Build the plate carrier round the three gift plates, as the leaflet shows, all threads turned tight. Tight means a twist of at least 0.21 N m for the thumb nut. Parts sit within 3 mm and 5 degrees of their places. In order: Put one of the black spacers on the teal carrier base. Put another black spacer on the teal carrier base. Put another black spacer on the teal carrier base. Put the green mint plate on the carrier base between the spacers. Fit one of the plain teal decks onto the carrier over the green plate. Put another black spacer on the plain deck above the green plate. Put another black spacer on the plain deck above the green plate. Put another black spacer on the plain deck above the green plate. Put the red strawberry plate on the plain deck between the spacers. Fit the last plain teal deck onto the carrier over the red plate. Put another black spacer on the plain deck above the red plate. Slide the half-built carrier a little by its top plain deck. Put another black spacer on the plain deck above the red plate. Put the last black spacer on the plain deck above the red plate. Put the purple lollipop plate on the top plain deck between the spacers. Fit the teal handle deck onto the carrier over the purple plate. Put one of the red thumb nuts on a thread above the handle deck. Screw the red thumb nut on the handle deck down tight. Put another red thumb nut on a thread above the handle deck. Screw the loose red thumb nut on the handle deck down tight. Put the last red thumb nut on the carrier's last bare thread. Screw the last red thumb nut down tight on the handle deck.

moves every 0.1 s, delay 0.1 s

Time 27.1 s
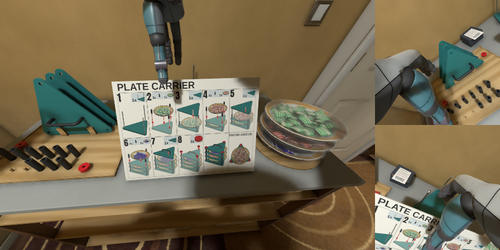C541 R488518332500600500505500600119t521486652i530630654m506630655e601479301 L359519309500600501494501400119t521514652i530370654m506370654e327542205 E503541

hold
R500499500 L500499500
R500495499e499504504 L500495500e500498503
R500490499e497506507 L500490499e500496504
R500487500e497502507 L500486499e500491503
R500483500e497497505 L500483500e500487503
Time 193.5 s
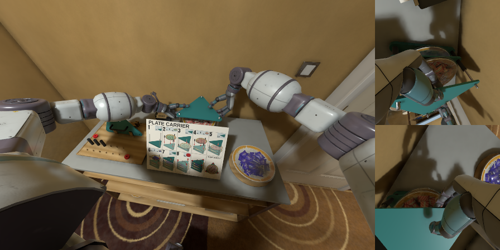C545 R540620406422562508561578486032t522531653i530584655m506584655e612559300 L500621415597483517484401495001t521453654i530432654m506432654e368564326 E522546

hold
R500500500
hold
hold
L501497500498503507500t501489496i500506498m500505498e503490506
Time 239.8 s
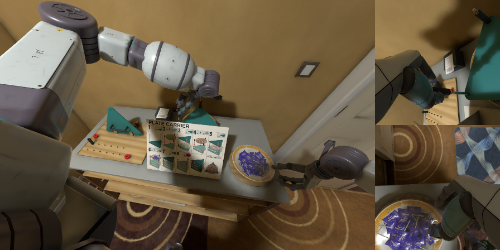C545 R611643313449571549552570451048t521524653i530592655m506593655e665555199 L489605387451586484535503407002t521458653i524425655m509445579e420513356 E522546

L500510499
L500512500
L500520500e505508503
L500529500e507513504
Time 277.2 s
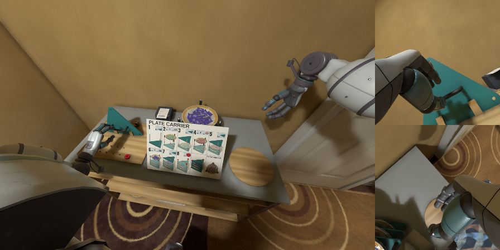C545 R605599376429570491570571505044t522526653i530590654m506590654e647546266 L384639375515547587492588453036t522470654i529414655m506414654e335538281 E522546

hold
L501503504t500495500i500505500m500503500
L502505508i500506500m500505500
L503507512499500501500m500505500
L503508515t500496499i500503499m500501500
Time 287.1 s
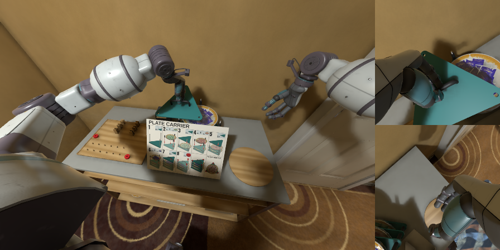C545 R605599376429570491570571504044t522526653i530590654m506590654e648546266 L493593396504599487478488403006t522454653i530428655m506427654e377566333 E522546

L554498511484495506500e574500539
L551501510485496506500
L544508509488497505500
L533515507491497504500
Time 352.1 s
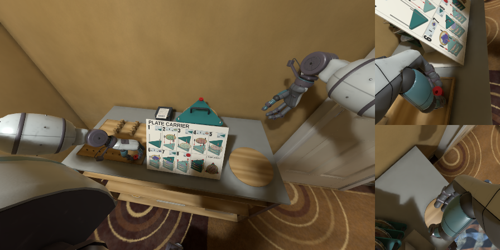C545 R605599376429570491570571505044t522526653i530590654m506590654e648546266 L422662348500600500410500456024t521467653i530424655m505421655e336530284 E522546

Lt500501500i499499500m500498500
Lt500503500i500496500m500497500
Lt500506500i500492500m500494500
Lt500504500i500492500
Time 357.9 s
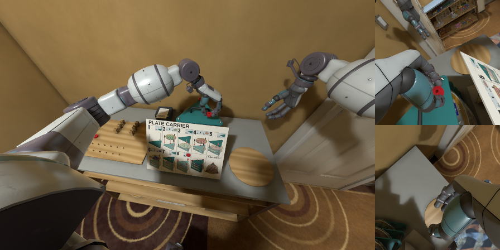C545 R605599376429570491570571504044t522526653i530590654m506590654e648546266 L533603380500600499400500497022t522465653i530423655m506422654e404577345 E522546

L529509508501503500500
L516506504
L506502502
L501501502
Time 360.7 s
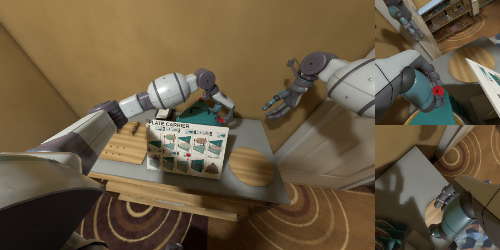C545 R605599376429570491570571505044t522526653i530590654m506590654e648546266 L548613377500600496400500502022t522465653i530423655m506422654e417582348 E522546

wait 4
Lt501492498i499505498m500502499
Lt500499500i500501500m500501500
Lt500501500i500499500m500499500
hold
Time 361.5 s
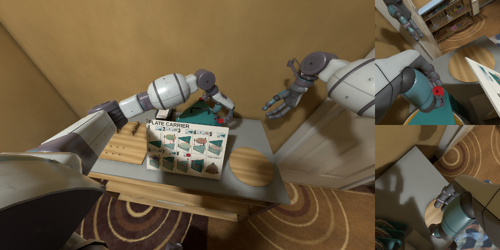C545 R605599376429570491570571505044t522526653i530590654m506590654e648546266 L548613378500600496400500502024t521467653i530422655m506421655e417582348 E522546

Lt500501500i500499500m500499500
Li500499500m500498500
Lt500504500i500496500m500496500
Lt500506500i500492500m500494500
Lt500504500m500495500
Lt500501500
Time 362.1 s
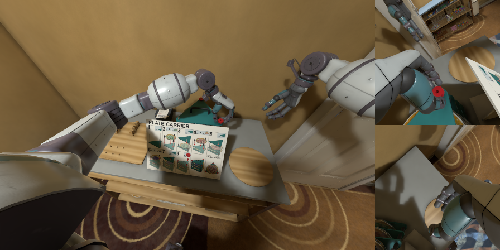C545 R605599376429570491570571504044t522526653i530590654m506590654e648546266 L548613378500600496400500502033t521471653i530418655m506417655e417582348 E522546

Lt500498500
hold
L498500503501500500500
L494500510503501500500
L492499511504501500500
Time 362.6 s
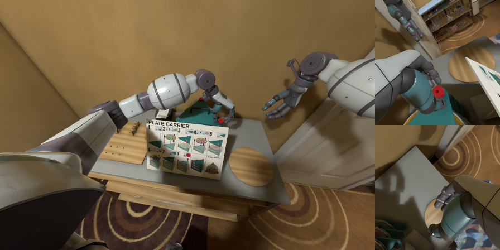C545 R605599376429570491570571504044t522526653i530590654m506590654e648546266 L548613378500600497400500502036t521470653i530414655m506414655e417582348 E522546

L495499500
L498500490i499503499
L498500486
L498500485i500505499
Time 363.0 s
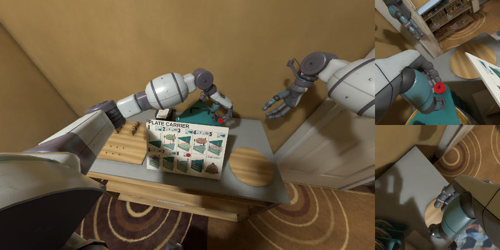C546 R605599376429570491570571504044t522526653i530590654m506590654e648546266 L546613379500600500400500503038t521470653i530411655m506414655e415582347 E522546

L499500485
L498501484
L494501485i500499500m501504499
L495500490m501505498
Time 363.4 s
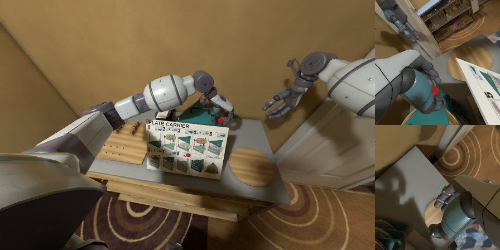C545 R605599376429570491570571504044t522526653i530590654m506590654e647546266 L545613373500600501400500503037t521470653i530415654m505410655e413583346 E522546

L507499499m501506498
L519500506
L524500509
L519501509m500499501
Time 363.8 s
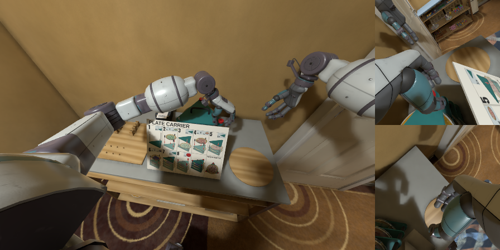C545 R605598376429570491570571505044t522526653i530590654m506590654e648546266 L548613372500600500400500503035t521470653i530414654m506415654e416583347 E522546

L506500510m499498501
L496500511
L494501514t495495499
L499501516t493495499
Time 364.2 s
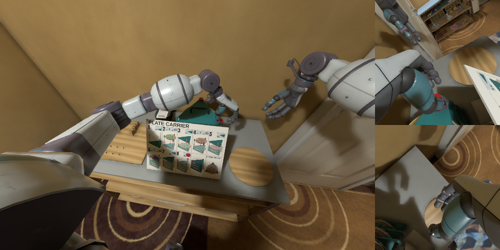C545 R605599376429570491570571505044t522526653i530590654m506590654e648546266 L552613376500600500400500503039t526474654i530414654m506414654e420583349 E522546

L506501516t492494498
L505501513t492491498
L495500509t495488498e494496500
L483499506t499490499e484495498
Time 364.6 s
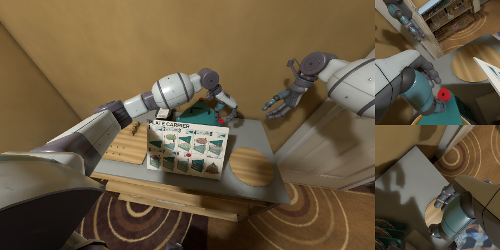C546 R605599376429570491570571504044t522526653i530590654m506590654e648546266 L552613381500600500400500503040t519475653i530414654m505414654e422583349 E522546

L477499506t501494499
L480500503t503502501
L494500497t503504501
L504501491t503505501
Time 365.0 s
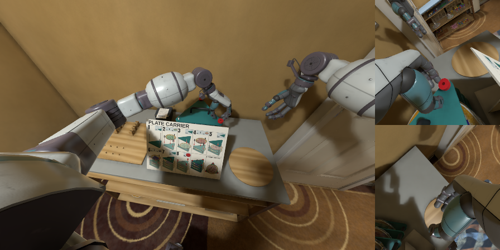C545 R605599376429570491570571505044t522526653i530590654m506590654e648546266 L544613384500600501400500503034t518466652i530409655m505414654e415581348 E522546

L505501486i500508499
L502500484i500507499
L498500484i500507499
L497500484
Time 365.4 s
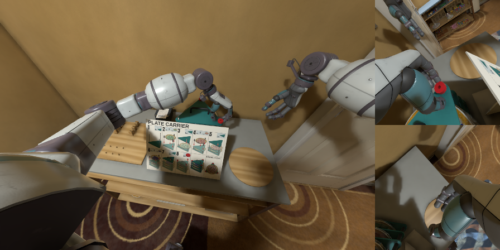C546 R605599376429570491570571504044t522526653i530590654m506590654e647546266 L545613379500600501400500503037t521470653i529411655m505414654e414582347 E522546

L498500485i501506499
L498501485m501503499
L494501486i500498500m501505498
L496500490i500496500m501506498
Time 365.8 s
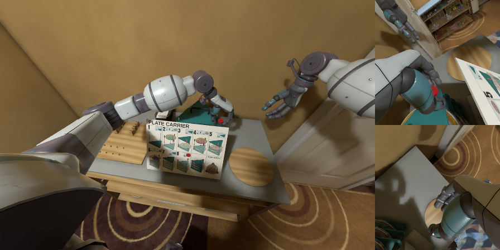C546 R605599376429570491570571504044t522526653i530590654m506590654e647546266 L545613373500600501400500503036t521470653i530418654m505410655e413583346 E522546

L507499499i500496501
L518500506m500506499
L523501509
L520501509m500499501
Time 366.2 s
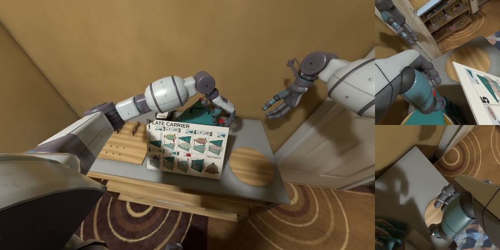C545 R605598376429570491570571505044t522526653i530590654m506590654e648546266 L548613372500600500400500503035t521470653i530414655m506416654e416583347 E522546

L506500510
L496499511m500498501
L494500514t495495499
L499501516t493495499m500499500
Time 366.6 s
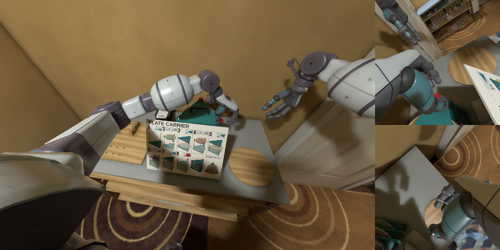C545 R605599376429570491570571505044t522526653i530590654m506590654e647546266 L551613376500600500400500503039t526474654i530413655m506415655e420583349 E522546

L506501516t492494499
L505501513t492491499
L495500509t495488498e494496500
L483499506t499489499e484495498
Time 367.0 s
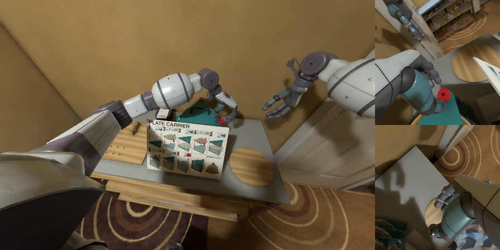C546 R605599376429570491570571504044t522526653i530590654m506590654e648546266 L552613381500600500400500503041t519475654i530413655m506414655e422583349 E522546

L477499506t501494499
L480500503t503502501
L494500497t503505501
L504501491i500506499
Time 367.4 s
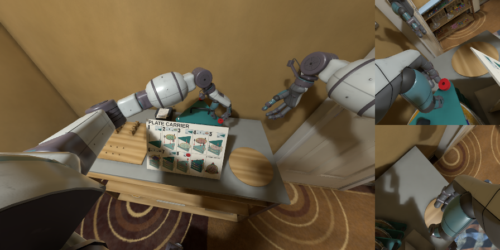C545 R605599376429570491570571505044t522526653i530590654m506590654e648546266 L544613384500600501400500503034t519465653i530408656m506414655e415581348 E522546

L505501486i500508499
L502500484t501501500i500508499
L498500484i500507499
L497500484i500507498
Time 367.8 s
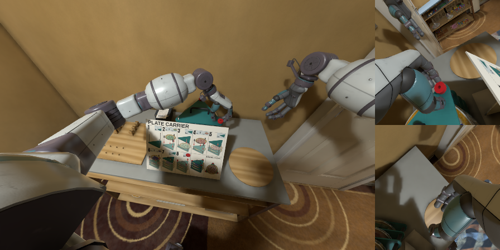C546 R605599376429570491570571504044t522526653i530590654m506590654e647546266 L545613379500600501400500503037t521470653i530412655m506414655e414582347 E522546

L498501485
L498501485
L494501486i500497501m500505499
L496500490i500496501m500506498
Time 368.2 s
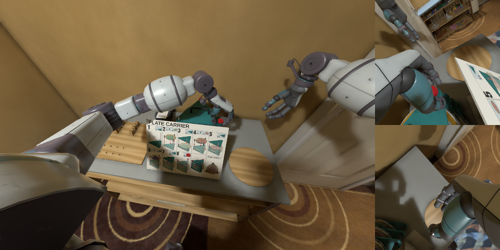C545 R605599376429570491570571504044t522526653i530590654m506590654e647546266 L545613373500600501400500503036t521470653i530418653m506410656e413583346 E522546

L507499499m500507498
L518500506
L523500509
L520501509m500499500
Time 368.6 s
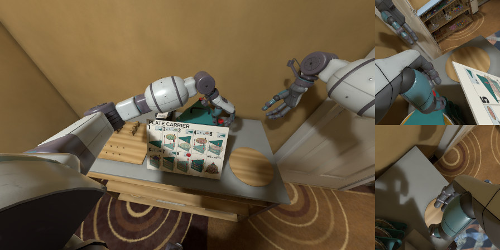C545 R605598376429570491570571505044t522526653i530590654m506590654e648546266 L548613372500600500400500503034t521470653i530414654m506416654e416583347 E522546

L506500510m500498501
L496500511
L494501514t495496499m500498500
L499501516t493496499m500499500
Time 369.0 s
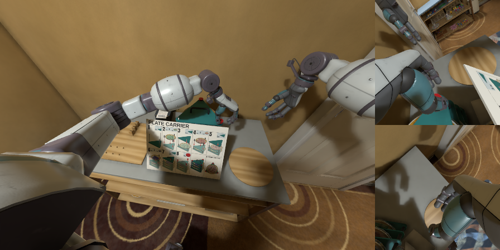C545 R605599376429570491570571505044t522526653i530590654m506590654e647546266 L551613376500600500400500503038t527473654i530414654m506415654e420583349 E522546

L505501516t492494498e506496503
L505501513t492492498e505496503
L495500510t495489498e495497500
L487500505t498490498
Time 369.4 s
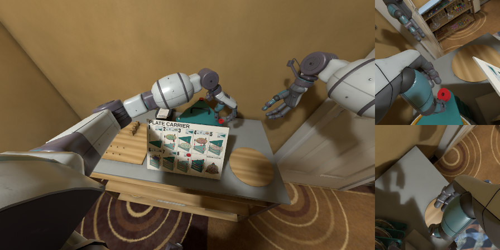C546 R605599376429570491570571504044t522526653i530590654m506590654e648546266 L552613381500600500400500503041t519475653i530414654m506414654e422582349 E522546

L489499502t501495499
Lt503502501
hold
Lt503504501
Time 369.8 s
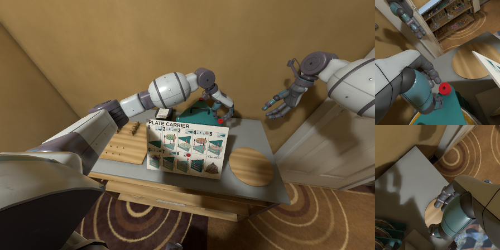C545 R605598376429570491570571505044t522526653i530590654m506590654e648546266 L548613383500600500400500503032t519467652i530414654m506414654e419582349 E522546

hold
L500500500
L492499502
L483500504499500499500
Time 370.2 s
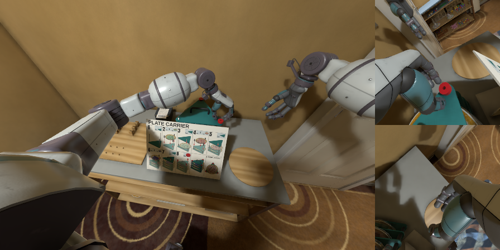C546 R605599376429570491570571504044t522526653i530590654m506590654e647546266 L548614383500600500400500503036t521470653i530414654m506414654e418582348 E522546

L489500501
L500501494
L505502488
L503501484i500506499
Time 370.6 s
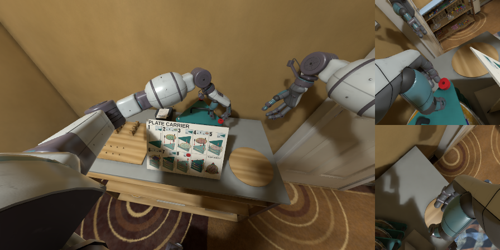C546 R605599376429570491570571504044t522526653i530590654m506590654e648546266 L545613383501600500400501503038t522471653i529410655m506414654e415582347 E522546

L500500483
L498500484i501506499
L498500485i501506499
L499501485
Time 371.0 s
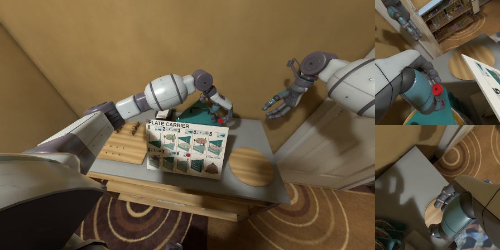C545 R605599376429570491570571505044t522526653i530590654m506590654e647546266 L545613377501600500400501503037t522470653i530414654m505412655e414583347 E522546

L496501485i500499500m501504499
L493501487i499497501m501505499
L501500495
L513500503m500506498
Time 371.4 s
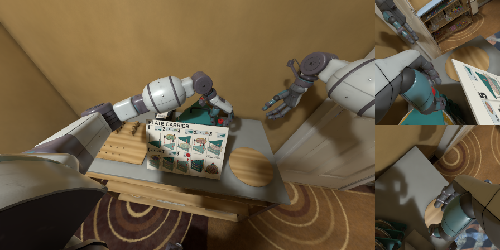C545 R605599376429570491570571504044t522526653i530590654m506590654e647546266 L544614371501600500400501503037t522470653i530416654m506410655e411583345 E522546

L521501508
L523501510m499500500
L514500510m500498501
L500499510
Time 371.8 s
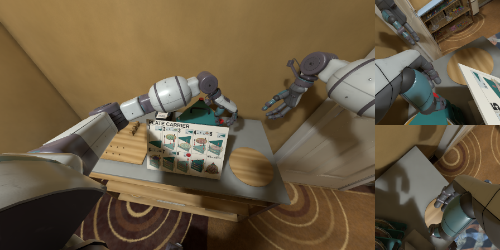C545 R605599376429570491570571504044t522526653i530590654m506590654e648546266 L551614373501600499400501503036t522471653i529414655m506416654e419584348 E522546

L494500512t496495500
L496500515t493494499e499495502
L502501516t492494499
L507501515t491492499
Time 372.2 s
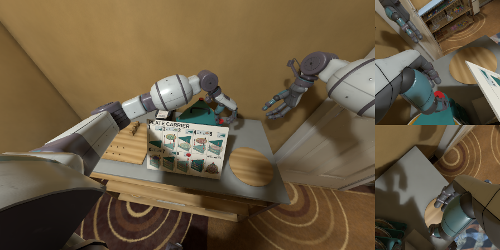C545 R605598376429570491570571505044t522526653i530590654m506590654e648546267 L551613378501600499400501503041t526475654i529414655m506414654e420583349 E522546

L501501511t493489498
L489500507t498488498
L479499505
L476499505t503500500
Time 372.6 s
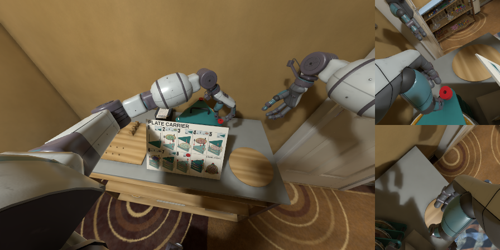C546 R605599376429570491570571504044t522526653i530590654m506590654e647546266 L549614382501600499400501503033t517467653i529414655m506414654e419582348 E522546

L487500500t503504501
L501502494t503505501
L506502488i501507499
L503501484i501507499
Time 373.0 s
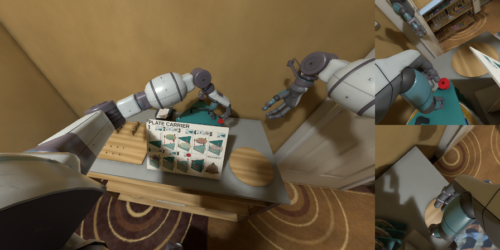C545 R605599376429570491570571504044t522526653i530590654m506590654e648546266 L545613383501600500400501502037t520469653i529409655m506414654e415582347 E522546

L499500483i501506499
L497500484i501506499
L498500485
L499501485
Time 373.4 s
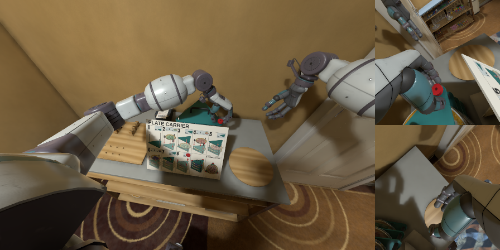C545 R605599376429570491570571505044t522526653i530590654m506590654e647546266 L545613377501600500400501503036t521470653i530414655m506412655e414583347 E522546

L496501485i500499500
L493501487i500497500m500505498
L501500494m500506498
L513501503m500506498
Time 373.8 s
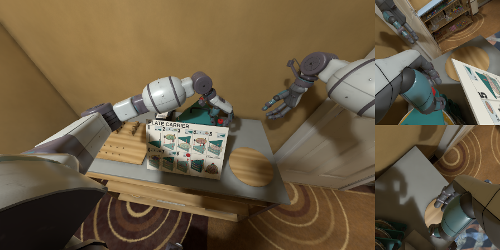C546 R605599376429570491570571504044t522526653i530590654m506590654e647546266 L544614371501600500400501503037t521470653i530416654m506410655e411584345 E522546

L522501508m500505499e522498508
L524501509m500500501
L513500510m500498501
L499500510
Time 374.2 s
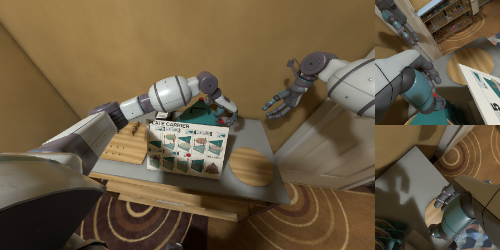C545 R605599376429570491570571504044t522526653i530590654m506590654e648546266 L552614373501600499400501503035t522471653i530414654m506416654e419583348 E522546

L494500512
L496500515t494496499
L503501516t493495499
L508501515t492493499
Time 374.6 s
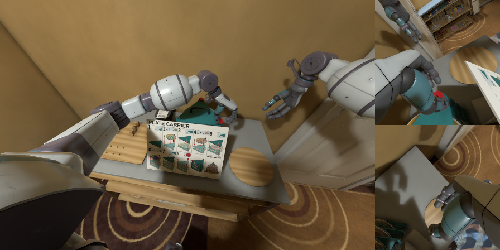C545 R605598376429570491570571505044t522526653i530590654m506590654e648546267 L551614378501600499400501503040t526475654i530414654m506414654e420583349 E522546

L501501511t493490499
L489500508t497488498
L479499506t500491499
L476499505t502499500
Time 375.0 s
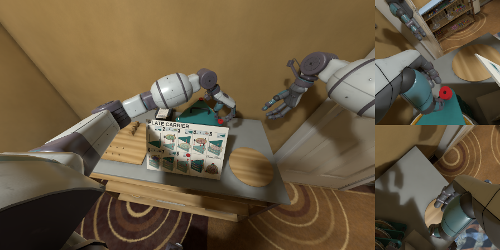C546 R605599376429570491570571504044t522526653i530590654m506590654e647546266 L549614382501600499400501503034t518469653i530414654m506414654e419582348 E522546

L487500500t503503501
L500502494t503504501i499503500
L505502488i499507499
L503501484t501502500i500507499
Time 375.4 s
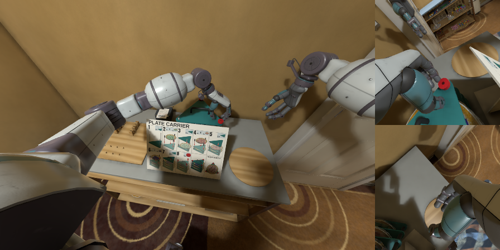C545 R605599376429570491570571505044t522526653i530590654m506590654e648546266 L545614383501600500400501503037t520468653i530409655m506414654e415582347 E522546

L500500484i500507499
L498500484
L498500484
L498500485i501504500
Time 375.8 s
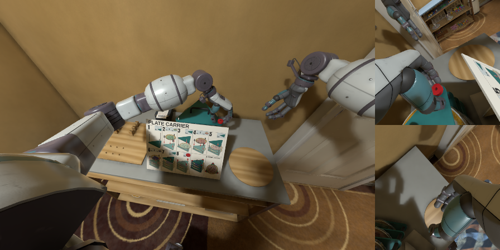C545 R605599376429570491570571505044t522526653i530590654m506590654e648546266 L545614377501600500400501503037t521470653i529414654m505413655e414583347 E522546

L496501485i501499500e492498498
L493501487i500497501m501505499
L500500495i500497500m501506498
L513500503
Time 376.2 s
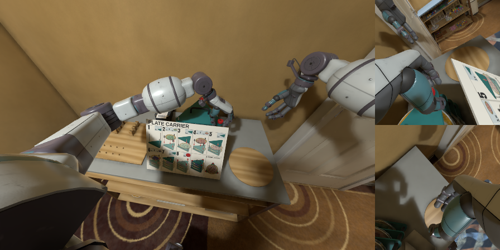C546 R605599376429570491570571504044t522526653i530590654m506590654e647546266 L544614371501600500400501503037t521470653i530416654m506410655e410583345 E522546

L522500508m500505498
L524501510m500501500
L514501509m500498501
L499500509
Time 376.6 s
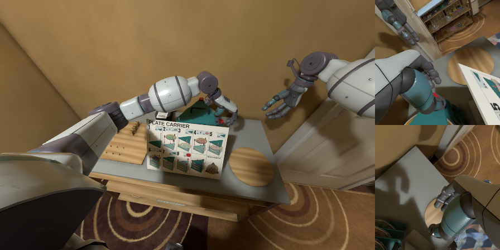C545 R605599376429570491570571504044t522526653i530590654m506590654e648546266 L551614373501600499400501503035t522471653i530414654m506416653e419584348 E522546

L494500512t497495499
L496501515t494495499
L503501516t493495499
L508501515t492493499
